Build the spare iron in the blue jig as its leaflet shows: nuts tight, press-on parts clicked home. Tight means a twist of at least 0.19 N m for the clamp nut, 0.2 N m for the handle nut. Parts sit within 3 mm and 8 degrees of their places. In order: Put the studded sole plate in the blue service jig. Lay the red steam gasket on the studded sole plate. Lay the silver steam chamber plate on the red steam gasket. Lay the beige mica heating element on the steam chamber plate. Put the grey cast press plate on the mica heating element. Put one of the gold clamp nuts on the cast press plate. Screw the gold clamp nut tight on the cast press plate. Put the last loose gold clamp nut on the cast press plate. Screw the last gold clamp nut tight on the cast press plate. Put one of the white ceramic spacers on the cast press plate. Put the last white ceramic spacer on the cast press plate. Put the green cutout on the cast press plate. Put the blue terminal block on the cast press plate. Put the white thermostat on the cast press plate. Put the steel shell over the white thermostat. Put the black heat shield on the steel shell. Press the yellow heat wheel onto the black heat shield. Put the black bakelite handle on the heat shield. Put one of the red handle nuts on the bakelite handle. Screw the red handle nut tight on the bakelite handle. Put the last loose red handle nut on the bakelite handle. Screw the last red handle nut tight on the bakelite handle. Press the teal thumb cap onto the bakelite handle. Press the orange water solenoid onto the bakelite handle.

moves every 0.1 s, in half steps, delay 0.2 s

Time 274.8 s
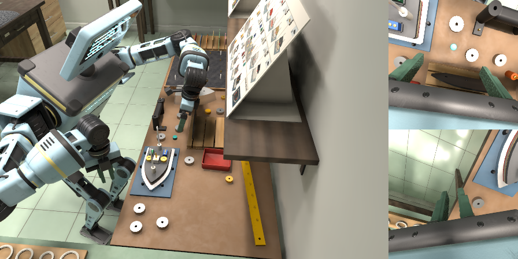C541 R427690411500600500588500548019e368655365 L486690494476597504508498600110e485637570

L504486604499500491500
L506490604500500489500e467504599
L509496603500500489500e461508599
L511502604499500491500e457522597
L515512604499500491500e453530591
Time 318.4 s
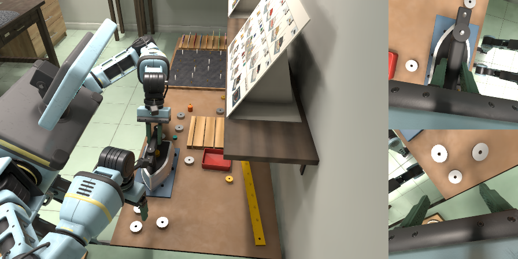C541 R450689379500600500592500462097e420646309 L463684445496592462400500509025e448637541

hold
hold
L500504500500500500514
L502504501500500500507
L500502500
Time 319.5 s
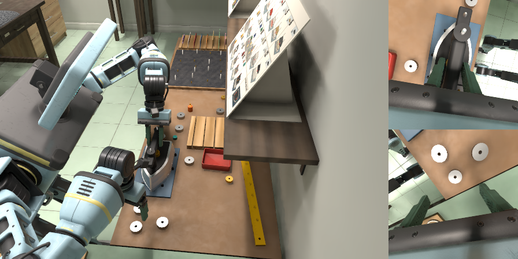C541 R450689379500600500592500462097e420646309 L463685445496592462400500509032e448638541

L504436532508520492500
L509444562513538484500
L506468589518544484500e470490535
L497498601523544486500
L490532598529540488500
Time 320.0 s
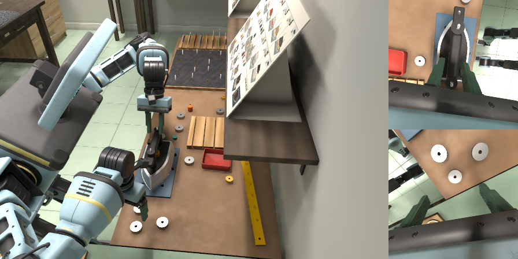C541 R450689379500600500592500462097e420646309 L465671454498595468404507527032e444633546

L485560583532538490500
L481582566531534493500
L481586551528528496500e497520512
L488554530518518499500e500510504
L496516509
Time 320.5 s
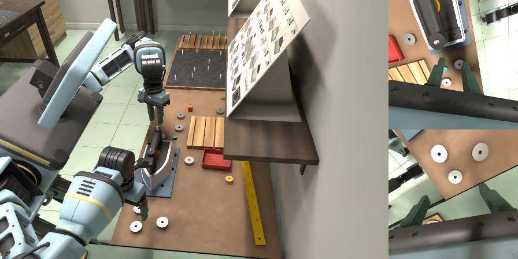C541 R450689379500600500592500462097e420646309 L461685477499600495420503560032e440639554

L500502500
hold
hold
B500502499
B499506496
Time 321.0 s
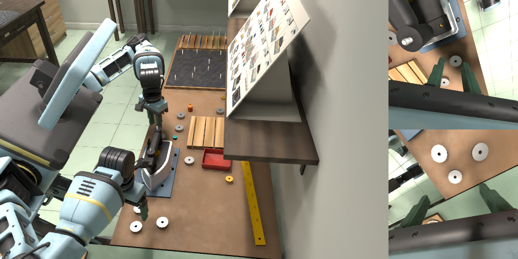C541 R450689379500600500592500462097e420646309 L460689479500600500424500565032e440639553

B498511493
B497515491
B497518489
B497522487
B496525484
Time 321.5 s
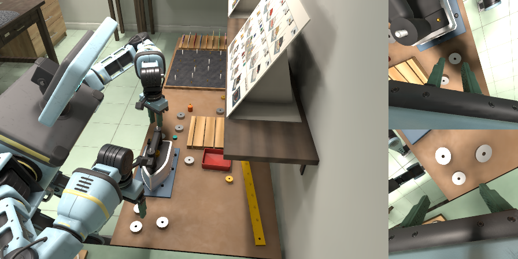C541 R448689383500600500591500459097e416646313 L461689483500600500426500567032e443639557

B496528482
B496531480
L500500500 B495534479
B495536478
B495536478
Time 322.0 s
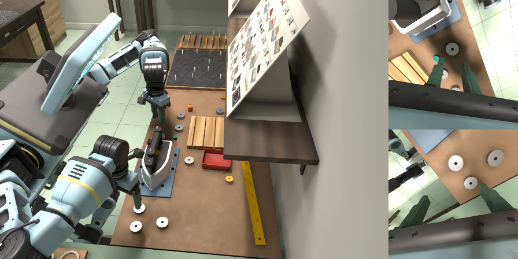C541 R443690392500600500588500453097e407646325 L463689491500600500430500572032e450639567

B494537477
B494538476
B495538476
B495538476
B495537477
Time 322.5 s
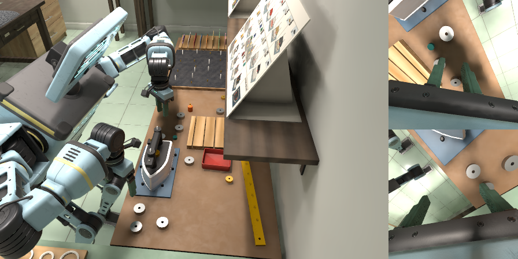C541 R438689405500600500584500445097e396646342 L466689502500600500437500578032e461639578

B495535478
B495533480
B495531481
B495528482
B496525484
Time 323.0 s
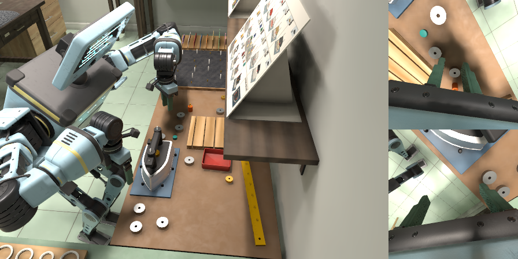C541 R435689417500600500579500439097e387646358 L471689512500600500444500583032e471639588

B497521486
B498518489
B498514491
B498510494
B499506496
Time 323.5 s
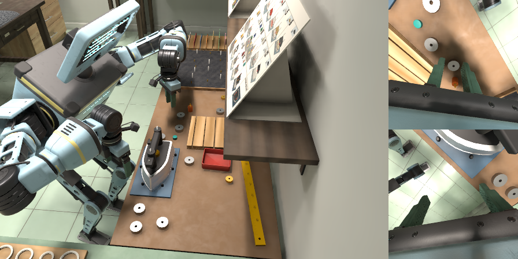C541 R433689425500600500576500435097e383646367 L474689517500600500448500585032e478639593

hold
hold
hold
hold
hold
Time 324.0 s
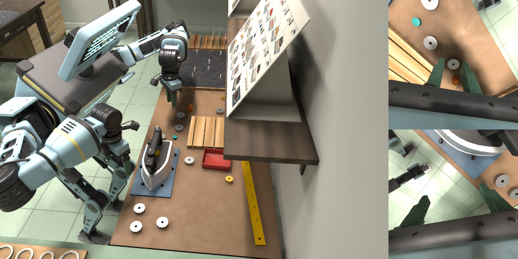C541 R433689425500600500575500434097e382646368 L474689517500600500448500586032e479639594

hold
L539520516492516494507
L577538532483532489500
L597538543482536486500
L600524542486534486500
L601512542490530487500
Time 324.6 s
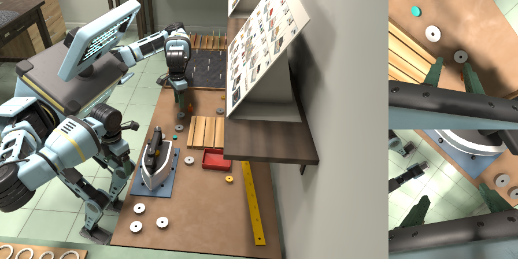C541 R433689426500600500575500434097e382646368 L490696525506599489468512594039e475647605

L601506544492526488500e481516529
L603502545495522487500e485506520
L603500545498522488500
L603498543500522489500
L602496541500522489500
